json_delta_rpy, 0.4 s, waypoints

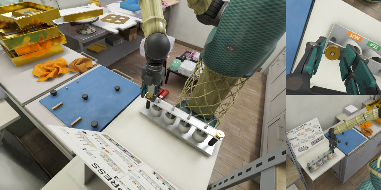R 717 -159 119, -1 -1 -100, -24 97 -1, 40. Camera 1092 81 567, -56 -42 -72, -65 76 7

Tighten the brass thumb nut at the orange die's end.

{"arm": {"position": {"x": -0.2, "y": 0.9, "z": -0.4}, "rotation": {"roll": 0.9, "pitch": 0.0, "yaw": 49.0}}}
